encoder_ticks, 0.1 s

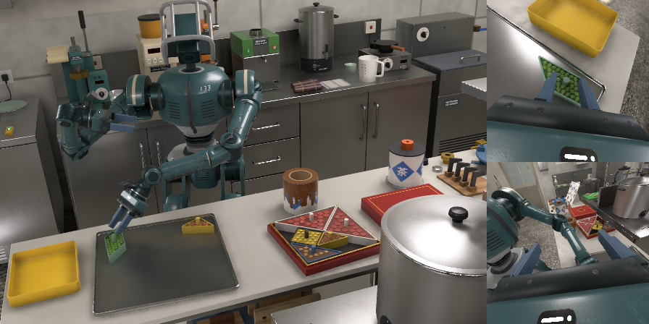R joints 55 43 -18 97 -51 87 -49, 431 -154 385, -13 96 -24, 98 16 10, 110. L joints 69 -9 -84 55 -128 40 22, 580 -218 77, 47 -57 -67, -77 -64 0, 40. Torso joints 426. Base. Camera 2067 320 1008, -90 -6 -43, -4 100 -6
2669,2533,1840,3149,1467,3041,1491,110,2833,1945,1098,2677,587,2504,2294,40,426,0,0,2048

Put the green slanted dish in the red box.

2669,2533,1840,3149,1467,3041,1491,110,2815,1914,1093,2609,600,2468,2258,40,426,0,0,2048
